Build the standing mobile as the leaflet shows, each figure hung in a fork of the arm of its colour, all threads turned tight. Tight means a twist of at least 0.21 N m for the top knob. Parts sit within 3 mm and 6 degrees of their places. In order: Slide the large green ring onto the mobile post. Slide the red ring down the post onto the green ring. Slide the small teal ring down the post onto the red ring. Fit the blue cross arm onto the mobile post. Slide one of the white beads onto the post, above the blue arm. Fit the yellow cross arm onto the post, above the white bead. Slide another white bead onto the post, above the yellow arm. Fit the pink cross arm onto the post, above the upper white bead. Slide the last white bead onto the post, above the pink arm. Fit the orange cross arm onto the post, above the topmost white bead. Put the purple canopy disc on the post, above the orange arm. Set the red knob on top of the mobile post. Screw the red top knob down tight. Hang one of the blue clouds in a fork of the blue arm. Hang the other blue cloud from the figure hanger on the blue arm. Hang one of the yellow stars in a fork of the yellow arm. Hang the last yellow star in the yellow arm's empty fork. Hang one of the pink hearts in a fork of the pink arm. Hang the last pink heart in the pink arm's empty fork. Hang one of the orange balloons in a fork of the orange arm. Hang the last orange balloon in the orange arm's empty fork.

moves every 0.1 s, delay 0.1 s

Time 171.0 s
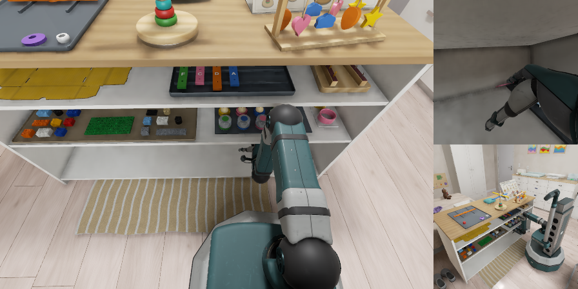C555 R542712401454553571566466568070t515488623i515602625m506544574e550608342 E505555

R502504506502504519500
R502505505502504519500
R502505505502504518500
R502504504502503514500
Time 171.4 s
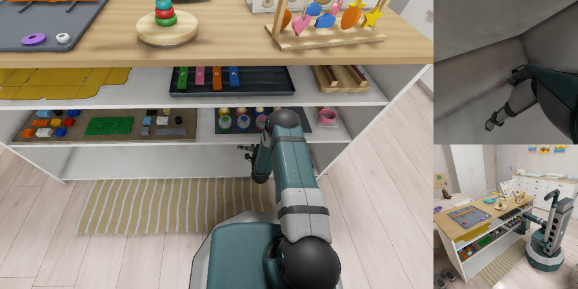C555 R543713403446538576577484562070t515488623i515602625m506544574e550612343 E505555

R501502503502502509500
R501501501501501505500
hold
hold
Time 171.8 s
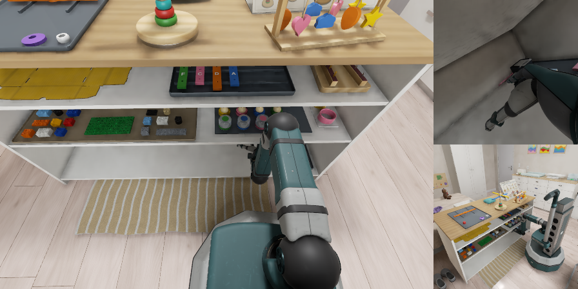C555 R543714405444527578580495560070t515488623i515602625m506544574e550616343 E505555

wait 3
R500504500e500503500
R500511500e500511500
R500519500e500519500
R500525500e500525500
